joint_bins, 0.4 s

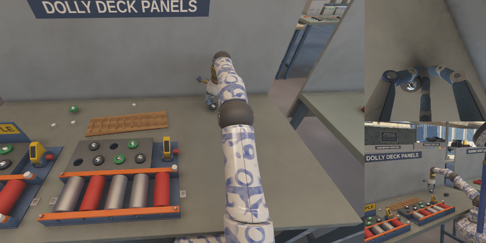R joints 2 55 -7 38 6 76 58, 729 -46 881, 19 -1 -98, 43 -90 9, 14, tips 0 -15 147, 13 7 146, -12 8 147. Torso joints 389. Base. Camera 23 147 1419, 73 -3 -69, -5 -100 0

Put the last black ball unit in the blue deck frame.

127 126 128 131 127 136 128 26 128 128 128 128 128 128 128 128 128 128 128 128 128
